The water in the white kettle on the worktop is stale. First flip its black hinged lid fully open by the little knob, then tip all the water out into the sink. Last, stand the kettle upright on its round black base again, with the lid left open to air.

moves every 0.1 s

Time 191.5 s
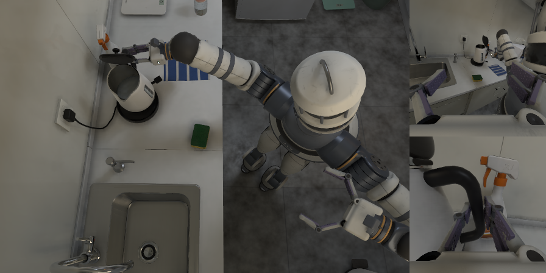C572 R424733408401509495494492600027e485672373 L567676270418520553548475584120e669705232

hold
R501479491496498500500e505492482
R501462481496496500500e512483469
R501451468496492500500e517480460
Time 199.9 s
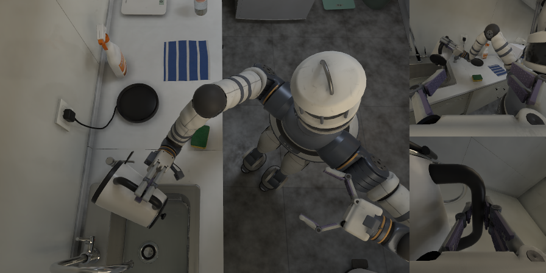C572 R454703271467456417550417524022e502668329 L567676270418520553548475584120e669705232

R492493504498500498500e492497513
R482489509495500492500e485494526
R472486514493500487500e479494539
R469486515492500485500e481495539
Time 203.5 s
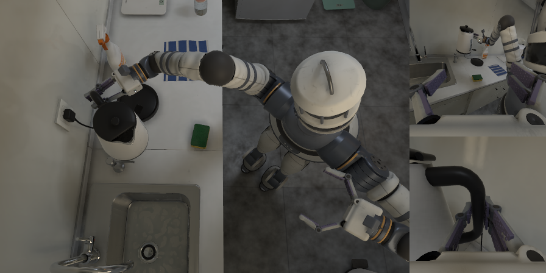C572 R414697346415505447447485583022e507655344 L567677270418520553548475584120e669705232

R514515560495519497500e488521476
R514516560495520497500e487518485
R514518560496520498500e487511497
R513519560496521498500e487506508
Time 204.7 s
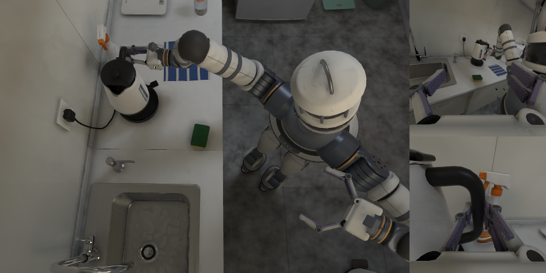C572 R424728405401506513513492599022e492663370 L567676270418519553549476584120e669705232

R502527510e494511537
R502514505e497506518
Re502499507
hold
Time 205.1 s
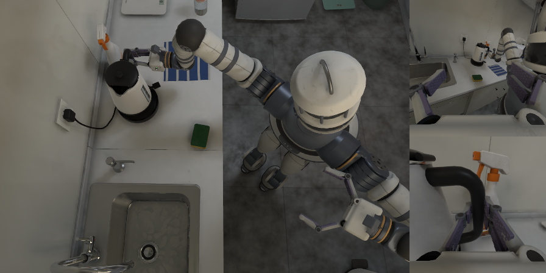C572 R424735408401507514513493599022e490667380 L567676270418520553549475584120e669705232

R500498499496501500500
hold
R500498499495500500500
hold
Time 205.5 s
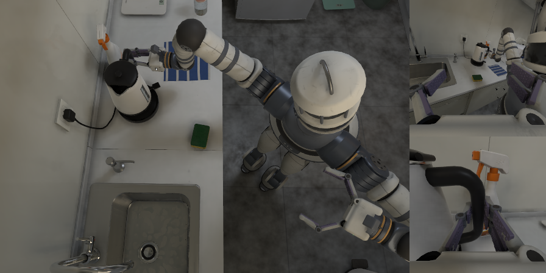C572 R424735408401508514514495599022e490667380 L567676270418520553548475584120e669705232

hold
R501498500497500500500
hold
R500500499497498499500
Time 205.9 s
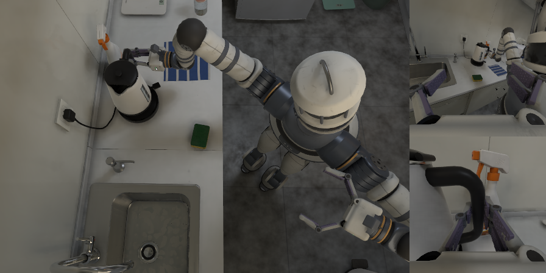C572 R424735408401509514513495599022e490666380 L567676270418520553548475584120e669705232

R497504499496494498500e495505496
R496510499496491497500e489512493
R498516499497493497500e485519492
R500518499498496498500e487519496
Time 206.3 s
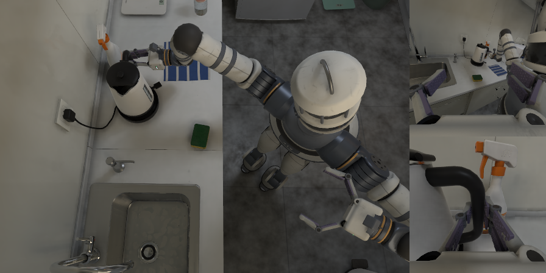C572 R423739408401512504504496600022e487670378 L567676270418520553548475584120e669705232

R500515499e491515501
R501510500e495510503
Re499503504
hold
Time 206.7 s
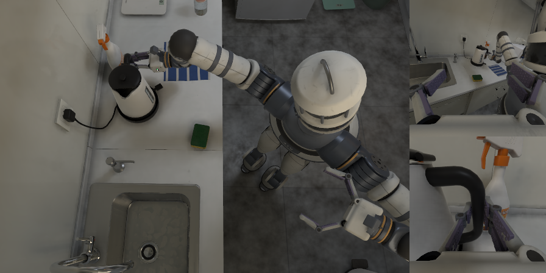C572 R423743408401513503502497600022e484675377 L567676270418520553548475584120e669705232

hold
hold
R500499500498501500500
hold
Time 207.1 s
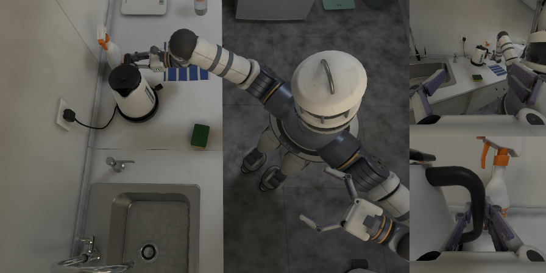C572 R423743408401513503503497600022e484675378 L567677270418519553548475584120e669705232

hold
hold
hold
hold
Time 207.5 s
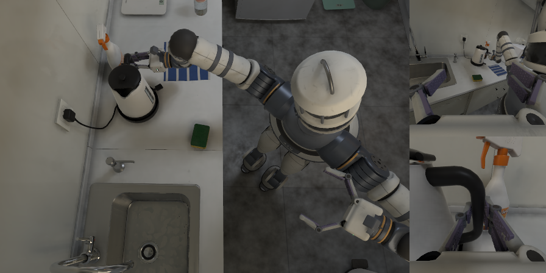C572 R423743408401513503503497600022e484674377 L567676270418520553548475584120e669705232

hold
hold
R500500500500500500526
hold
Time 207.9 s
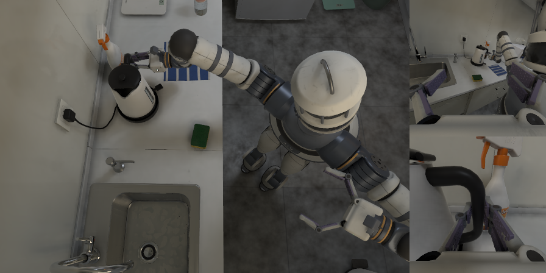C572 R423743408401513503503496600022e484674377 L567676270418520553548475584120e669705232

hold
hold
hold
hold
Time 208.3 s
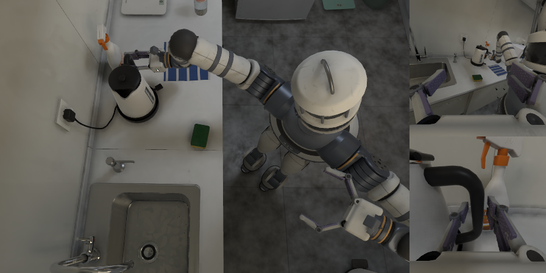C572 R423743408401513503503496600048e484674377 L567676270418520553548475584120e669705232

hold
hold
hold
hold
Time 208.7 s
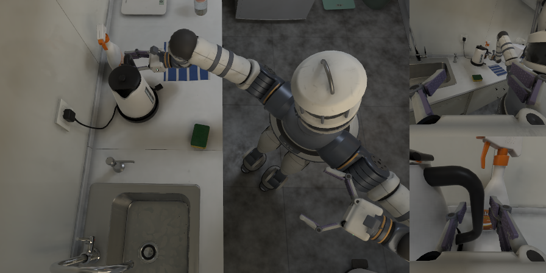C572 R423743408401513503503497600048e484674377 L567676270418519553548475584120e669705232

R515497499500499499500e501497495
R530493498500499498500e500496483
R540483496500500495500e506486472
R540473494500500492500e511481458
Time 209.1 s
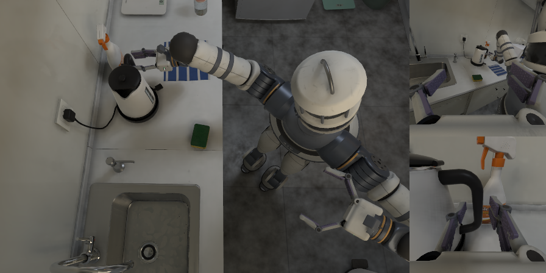C572 R432741407401516503502497600048e485672372 L567676270418520553548475584120e669705232

R535463490500500488500e520476440
R530456487500501484503e528480424
R521452481500502481500e539485416
R515452477499502480500e546490422
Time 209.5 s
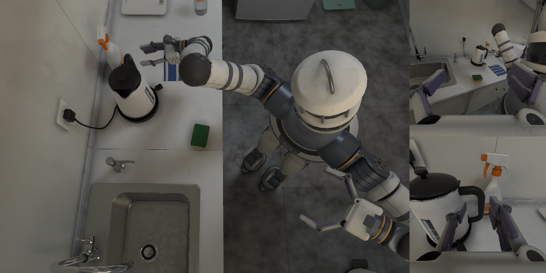C572 R444725403407535504503497600048e495664347 L567676270418520553549476584120e669704232

R508456474499502479500e550493435
R502458472500502478504e548495451
R497463470500502478500e539499463
R492468467500502479500e526505473
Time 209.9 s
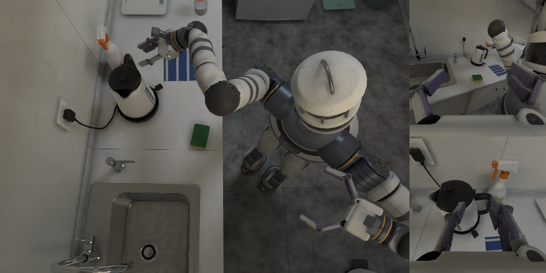C572 R445709392421561505504497600052e512662326 L567676270418520553548476584120e669705232

R487477464500502479500e512510480
R482484462500502479500e500513486
R478495462500502481500
R476505466500502484500
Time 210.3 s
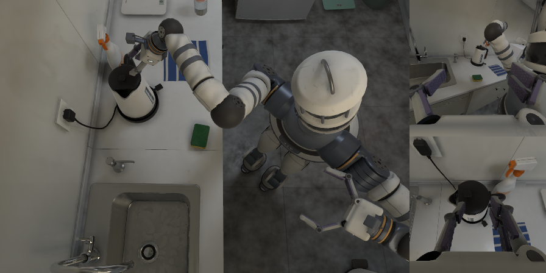C572 R439703378440580508506495600052e513667320 L567676270418519553548475584120e669705232

R483507478499501490500
hold
hold
hold
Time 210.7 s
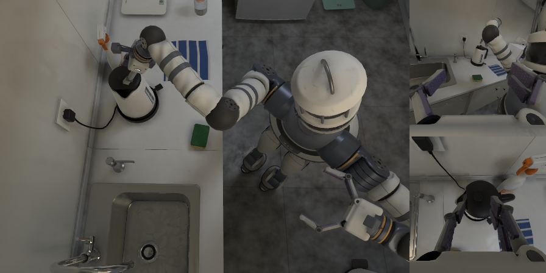C572 R435704373448585508507495600052e511669320 L567676270418519553548475584120e669705232

hold
R492507501498499501495
R486513503497499501494
R483518504497500500500
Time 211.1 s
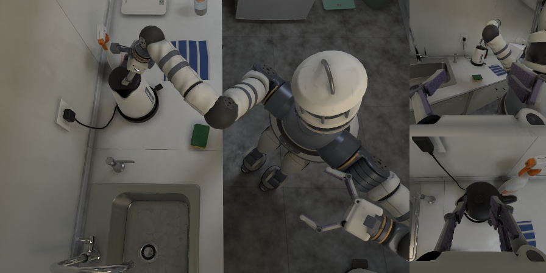C572 R433707373447585505506497600052e509669321 L567676270418519553548475584120e669705232

R485519503498500500500
R489516501
R492513501
Re495506499
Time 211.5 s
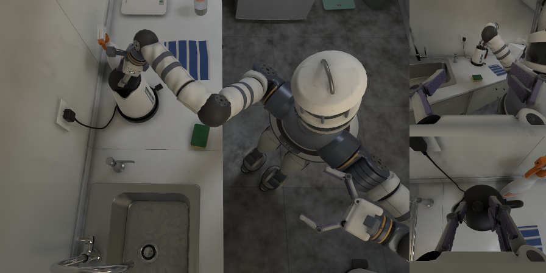C572 R428713374447585504506499600046e505671323 L567676270418519553548475584120e669705232

R498503500
hold
R500500500500500500469
hold
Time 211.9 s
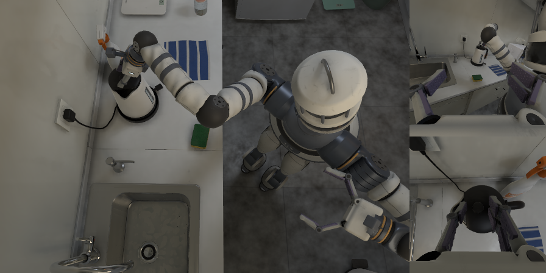C572 R427714374447585504506499600046e504672323 L567676270418519553548475584120e669704232

hold
hold
hold
hold
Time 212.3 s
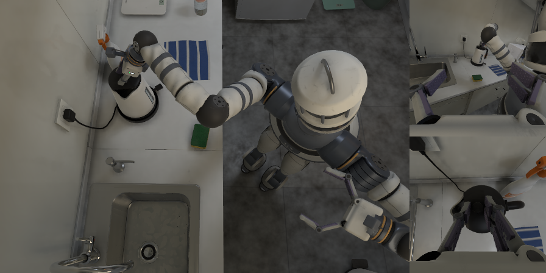C572 R427714374447585504506499600029e504672323 L567676270418519553548475584120e669704232

hold
hold
hold
hold
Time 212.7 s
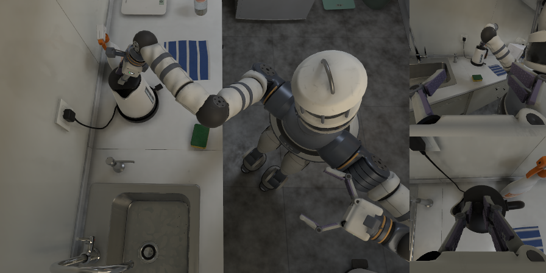C572 R427714374447585504506499600023e504672323 L567676270418519553548475584120e669704232

R500496503494499501500
R500491506487498502500
R499487509482498503500
R499486511481498503500
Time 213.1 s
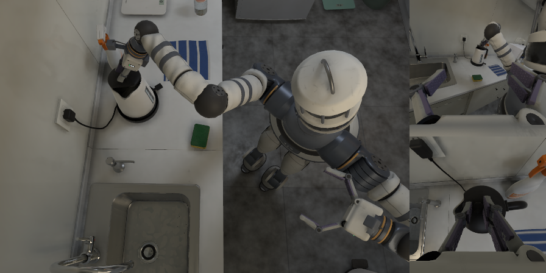C572 R427711376446584491504513599023e503666330 L567676270418519553549475584120e669704232

R498487511481498503500
R499487512481498503500e493484538
R499488513481498503500e491491535
R499489515481499504500e488497534
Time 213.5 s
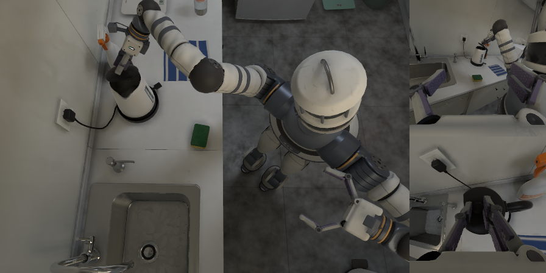C572 R427706380444576468500539592023e500660345 L567677270418519553549475584120e669705232

R499490516481499504500e486501533
R499492516481500503500e487503532
R499494516481501502500e490501534
R499496516480502502500e494499535
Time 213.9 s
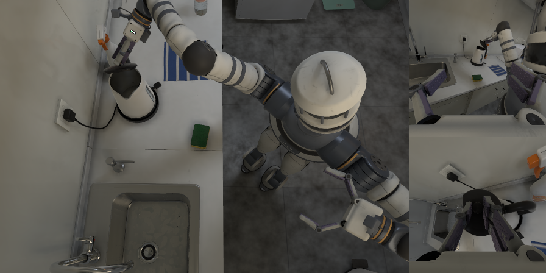C572 R426703386441563449498562579023e495660358 L567676270418519553549475584120e669705232

R499497516480503502500e496499535
R500498516480503501500e494504531
R500499515481503500500e492509528
R500500515480503500500e494509528
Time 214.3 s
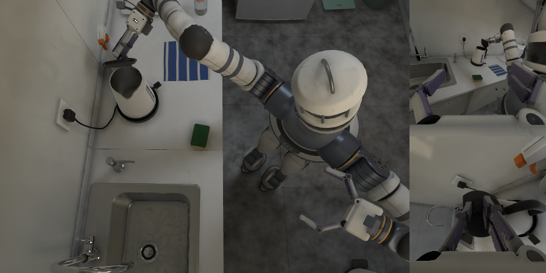C572 R426702392438546437499581559022e493661370 L567676270418519553549475584120e669705232

R500502515480503500500e497508530
R500503515480503500500e498507530
R500503513482503500500e496510524
R500503511485503500500e494512517
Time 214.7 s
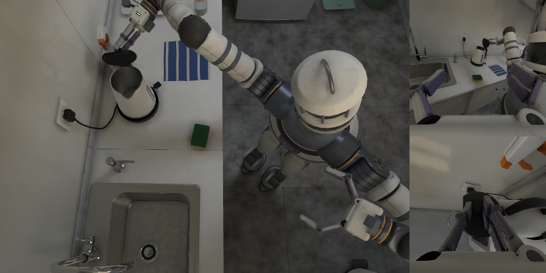C572 R426703398435528429502593536022e492665381 L567676270418519553549476584120e669704232

R500503507491502500500e494510508
hold
hold
hold
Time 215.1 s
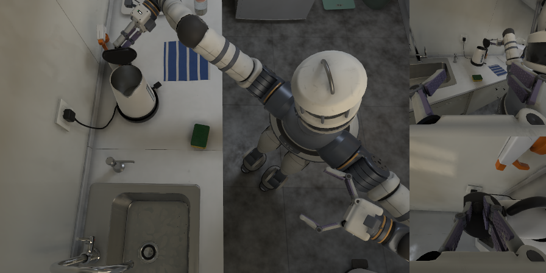C572 R426703400434523428502596529022e490667383 L567676270418519553549475584120e669705232

hold
R500500500500500500500
hold
hold
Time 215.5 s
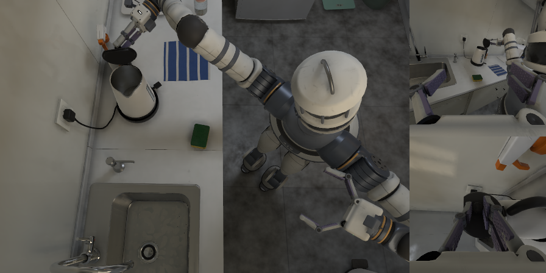C572 R426703400434523429502596529022e490667383 L567676270418519553548475584120e669705232

hold
R500500500500500500513
hold
hold
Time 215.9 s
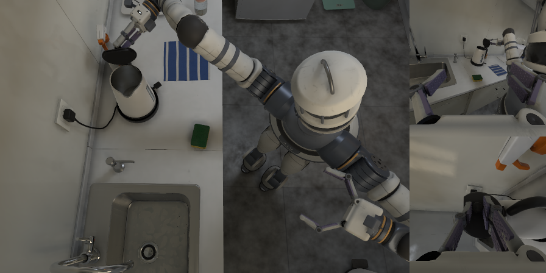C572 R426703399434523429502596529024e490667383 L567676270418519553548475584120e669705232

hold
hold
hold
R504500503500500500509
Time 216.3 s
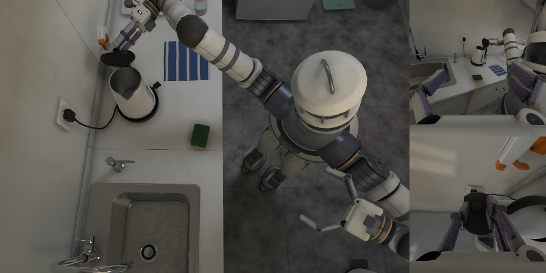C572 R426703400434523429502596529036e490667383 L567676270418519553548475584120e669705232

R513498510501500501500
R523498516504502503507
R532500517510503506500e505493496
R536502514514504508506e503493489
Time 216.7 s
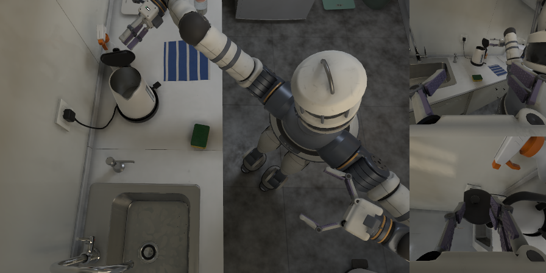C572 R433703404431524431499594535052e492665384 L567676270418519553549475584120e669705232

R534505509516505509500
R531506505517505510505
R529507502517505510500
R528507501517505509505
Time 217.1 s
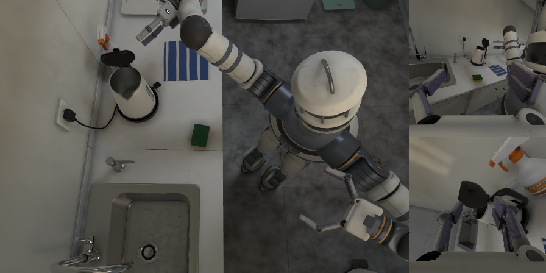C572 R446705407423529443491583554063e493662378 L567676270418520553548475584120e669705232

R527508500517505509500
R525508499517504509503
R522508498515503508500
R517506498512503506500
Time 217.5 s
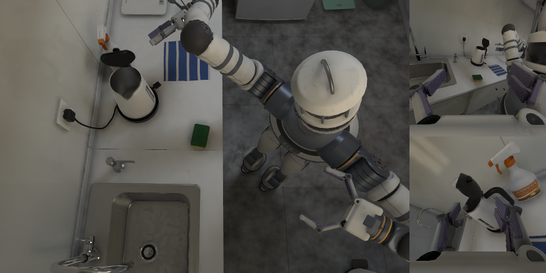C572 R456707407416530455486569571072e493661373 L567676270418520553548475584120e669705232

R510504499507502503500
hold
hold
hold
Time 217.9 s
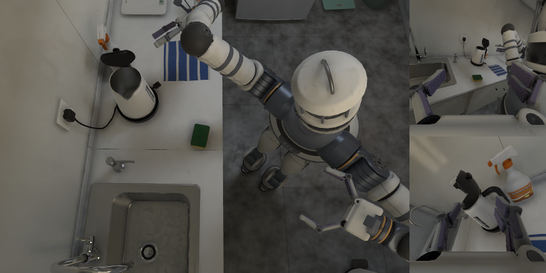C572 R458708407414530458485564576072e493661372 L567676270418520553548475584120e669705232

hold
hold
hold
hold
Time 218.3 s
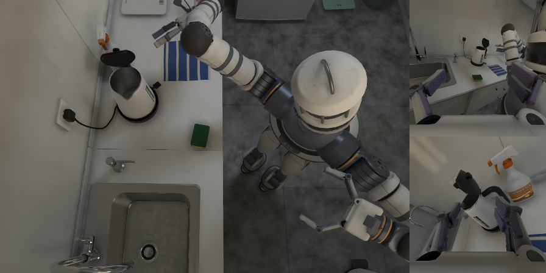C572 R458708407414530458485564576072e493661372 L567676270418519553548475584120e669705232

hold
hold
hold
hold
